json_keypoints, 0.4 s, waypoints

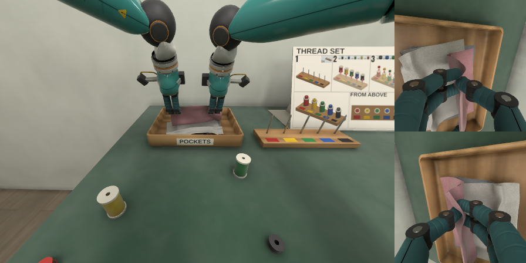R 635 -29 81, 45 4 -89, -89 -4 -45, 0, tips 0 -5 146, 12 3 147, -12 4 148. L 619 101 87, 44 1 -90, 90 5 44, 0, tips 0 3 141, 12 -7 145, -12 -6 144. Base. Head 3 32. Camera 198 5 258, 85 5 -53, 5 -100 0
{"right": {"points": [581.5, -33.2, 188.4, 644.2, -28.3, 85.7, 626.3, -29.1, 76.7], "thumb": [0.0, -5.2, 145.9], "index": [11.5, 2.7, 147.0], "middle": [-11.5, 4.0, 147.7]}, "left": {"points": [566.8, 100.6, 194.7, 628.2, 101.7, 91.1, 610.3, 100.8, 82.4], "thumb": [0.0, 2.7, 141.1], "index": [11.5, -6.5, 144.7], "middle": [-11.5, -6.1, 144.4]}, "base": [0.0, 0.0, 0.000], "head": [0.054, 0.560]}

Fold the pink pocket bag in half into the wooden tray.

{"right": {"points": [567.1, -33.6, 176.6, 629.6, -28.7, 73.7, 611.7, -29.5, 64.8], "thumb": [0.0, 21.5, 129.5], "index": [11.5, -18.1, 135.6], "middle": [-11.5, -17.6, 135.6]}, "left": {"points": [550.6, 99.5, 180.9, 612.0, 100.7, 77.3, 594.0, 99.8, 68.6], "thumb": [0.0, -11.6, 132.9], "index": [11.5, 8.3, 137.5], "middle": [-11.5, 6.7, 138.1]}, "base": [0.0, -0.2, 0.000]}
